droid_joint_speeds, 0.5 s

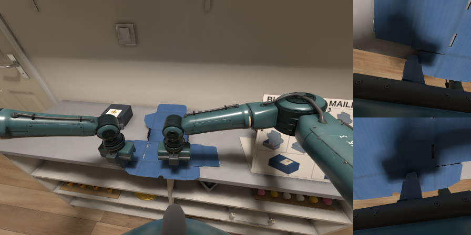R joints 88 13 -106 97 86 -74 87, 403 3 15, 0 0 -100, -4 -100 0, 0. L joints 98 46 -120 111 85 -66 56, 416 206 12, 2 2 -100, -16 -99 -2, 0. Torso joints 328. Base. Camera 115 -1 488, 79 -1 -62, -1 -100 0

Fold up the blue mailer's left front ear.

[0.00, 0.00, 0.00, 0.00, 0.00, 0.00, 0.00, 1.00, -0.10, 0.38, -0.03, 0.53, -1.03, 0.30, 0.81, 1.00, 0.001, 0.000, 0.000, 0.000]
